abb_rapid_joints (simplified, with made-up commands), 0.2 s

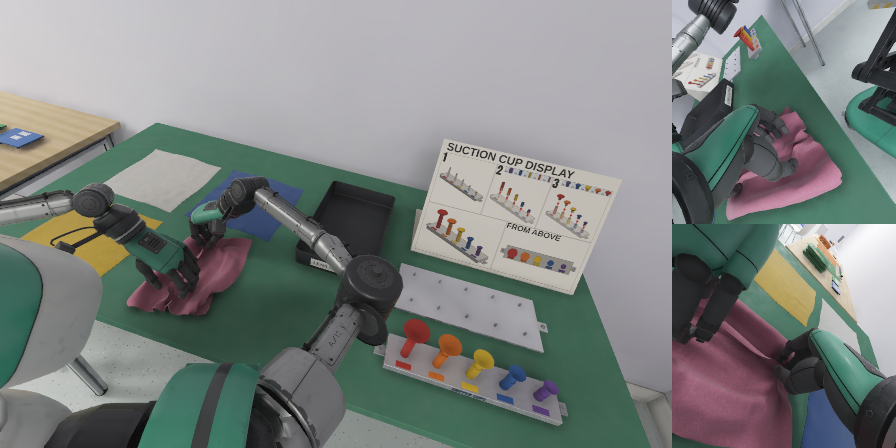R joints 94 40 -81 88 102 -57 -32, 580 -54 15, 3 4 -100, 28 96 5, 0, tips 23 44 121, 25 57 125, 5 39 121, -13 47 122, -28 49 110. L joints 100 38 -86 107 112 -63 -43, 430 -12 31, 0 -1 -100, 27 96 -1, 42, tips 15 -19 124, 21 -76 125, 4 -77 125, -13 -75 122, -28 -77 109. Torso joints 161. Base. Camera 6 -274 619, 74 -11 -67, -4 -99 11
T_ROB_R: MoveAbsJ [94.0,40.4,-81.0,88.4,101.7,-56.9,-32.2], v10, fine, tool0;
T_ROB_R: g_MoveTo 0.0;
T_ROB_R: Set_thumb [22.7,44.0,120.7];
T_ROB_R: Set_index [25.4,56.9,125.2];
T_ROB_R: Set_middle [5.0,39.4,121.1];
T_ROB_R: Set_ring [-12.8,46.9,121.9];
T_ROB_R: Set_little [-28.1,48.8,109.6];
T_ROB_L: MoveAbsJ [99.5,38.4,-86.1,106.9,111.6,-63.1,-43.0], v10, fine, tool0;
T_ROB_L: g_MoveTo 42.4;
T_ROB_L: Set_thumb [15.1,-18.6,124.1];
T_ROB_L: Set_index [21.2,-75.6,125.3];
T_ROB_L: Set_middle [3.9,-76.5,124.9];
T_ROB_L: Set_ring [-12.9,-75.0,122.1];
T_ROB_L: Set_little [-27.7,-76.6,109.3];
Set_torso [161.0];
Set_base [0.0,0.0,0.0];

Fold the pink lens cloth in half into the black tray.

T_ROB_R: MoveAbsJ [93.9,40.4,-81.1,88.4,101.6,-56.9,-32.2], v10, fine, tool0;
T_ROB_R: Set_thumb [20.6,71.4,104.7];
T_ROB_R: Set_index [19.6,36.9,115.9];
T_ROB_R: Set_middle [5.2,36.0,119.1];
T_ROB_R: Set_ring [-12.8,47.5,121.9];
T_ROB_R: Set_little [-28.0,49.4,109.6];
T_ROB_L: MoveAbsJ [99.0,38.2,-86.5,106.9,110.8,-62.7,-43.0], v40, fine, tool0;
T_ROB_L: g_MoveTo 36.4;
T_ROB_L: Set_thumb [15.1,-24.6,124.1];
T_ROB_L: Set_index [21.2,-72.6,125.3];
T_ROB_L: Set_middle [3.8,-75.4,125.0];
T_ROB_L: Set_ring [-12.9,-73.9,122.1];
T_ROB_L: Set_little [-27.7,-75.6,109.3];
